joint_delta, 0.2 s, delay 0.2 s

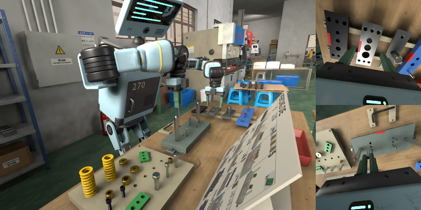R joints 115 32 -88 115 96 -93 79, 405 -100 178, 1 -1 -100, -9 100 -1, 8. L joints 101 67 -92 121 82 -83 -30, 400 318 67, 0 0 -100, 100 10 0, 72. Torso joints 461. Base. Camera 784 -653 377, -64 71 -28, 75 66 -6

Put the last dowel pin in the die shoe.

R440486445500416559512492 B500500500
